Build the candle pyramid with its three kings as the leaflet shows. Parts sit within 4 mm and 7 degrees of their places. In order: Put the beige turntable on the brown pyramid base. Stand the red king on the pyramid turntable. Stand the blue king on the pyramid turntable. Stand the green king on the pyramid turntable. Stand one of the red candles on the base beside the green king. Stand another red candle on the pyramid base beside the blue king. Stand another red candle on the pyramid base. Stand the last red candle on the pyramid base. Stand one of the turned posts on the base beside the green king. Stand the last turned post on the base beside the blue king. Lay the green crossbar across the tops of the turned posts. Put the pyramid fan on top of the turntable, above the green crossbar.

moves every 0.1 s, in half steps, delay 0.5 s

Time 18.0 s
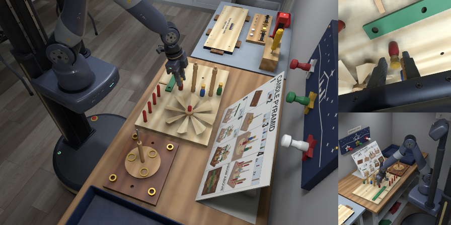C550 R513677442524596489540500592032e443557447

hold
hold
hold
R498486498
R496472497
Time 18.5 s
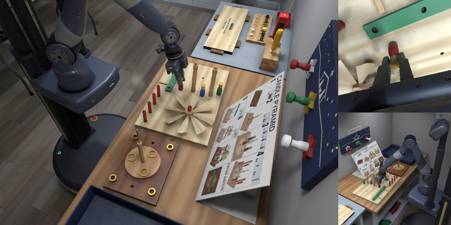C550 R513677442524597489540500592016e443557447

R491458491
R487452482
R483456477
R481468479
R488482486
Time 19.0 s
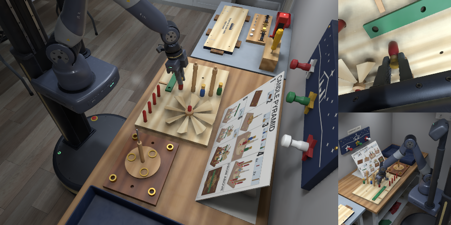C550 R512673442524596489540500592016e441555447

hold
hold
hold
R488486486
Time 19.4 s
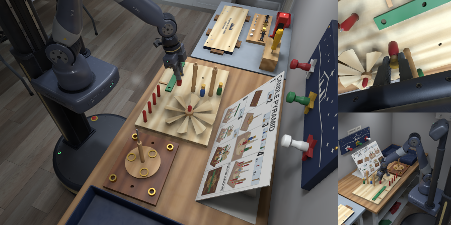C550 R509665438524596489540500592016e433551445

R475470468
R462458447
R456456432
R452462419
